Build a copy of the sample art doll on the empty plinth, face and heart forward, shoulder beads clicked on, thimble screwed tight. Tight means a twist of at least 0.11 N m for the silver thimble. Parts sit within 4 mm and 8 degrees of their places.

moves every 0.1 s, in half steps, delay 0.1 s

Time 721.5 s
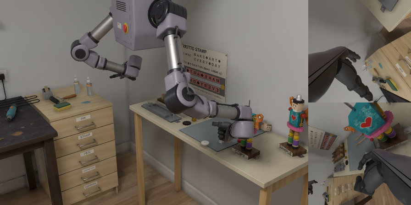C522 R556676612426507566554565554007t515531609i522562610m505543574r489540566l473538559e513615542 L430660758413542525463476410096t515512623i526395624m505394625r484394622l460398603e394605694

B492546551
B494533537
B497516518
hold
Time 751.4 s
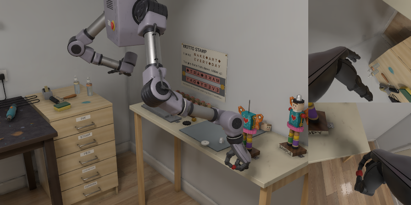C522 R568703558460591508588541476005t515531608i522559609m505544565r488542558l473539552e491615554 L430660779416542534453476415096t515512623i526395624m505394625r484394622l460398603e387605719

hold
R511488509507500500500
R523474520514498499500
R536460533524496498500r500500501l500500501
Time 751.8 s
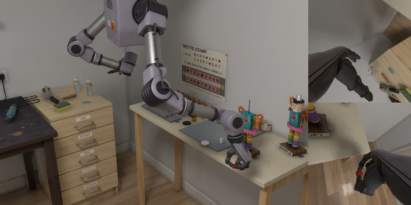C522 R571700560460591512588542478005t515531608i522559609m505544565r488542558l473539552e493613553 L430660779416542534453476415096t515512623i526395624m505394625r484394622l460398603e387605719

R538458541532494500500
R539456544538494502500
R540458542539494504500t502504499i500495498r500500499
R537462540540494507500t502505498i500495497m500501499l500501499
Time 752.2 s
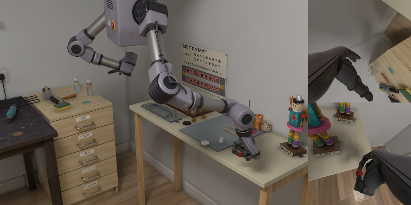C522 R578693568459586530589545491005t515531608i522559609m505544565r488542559l473539553e498609550 L430660778416542534453476415096t515512623i526395624m505394625r484394622l460398603e387605719

R538464538539494509500t502506498i500494497m500501498r500500498l500501498
R536464537538494511500t501507498r500501498
R538464538538494511500t501508497i499493497
R537466540537494512500t501507498i499494497m500500499
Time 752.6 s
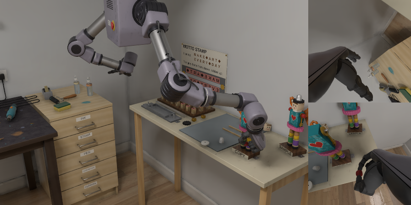C522 R585685577452572550586551508005t515531608i522558609m505545564r488543556l472540552e509608550 L430660778416542534453476415096t515512623i526395624m505394625r484394622l460398603e387605719

R535468539535494516500t502506498
R538466541534494518500t502503499i500497498
R539464544531494518500m500500501r500499501
R542462548530494520500t502504498i500496498
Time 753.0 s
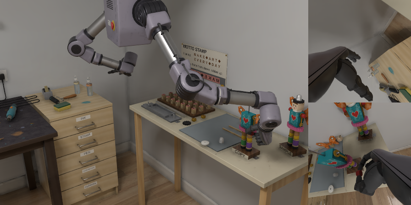C522 R592677586443552563579556525006t515531608i522559609m505545563r488543556l472540551e523611559 L430660778416542534453476415096t515512623i526395624m505394625r484394622l460398603e387605719

R541460549530494520500t501504499
R538462546523494516500i500496499m500500501r500500501l500500501
R529470538514496511500t501505498i500496498
R514486520506498506500t501504498
